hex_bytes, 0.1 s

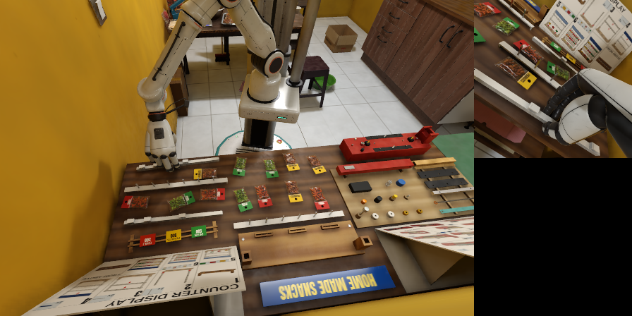R -258 721 527, 0 100 0, 17 0 -99, 12, tips 21 48 177, 34 81 178, 9 82 178, -14 57 93, -30 55 85. Base. Camera 743, 1 79 61, 100 -1 0

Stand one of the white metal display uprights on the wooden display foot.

800800800800800800FFF8008337EF7FD7EB7EF7F77EC7EE80080080080C8007FE800800800
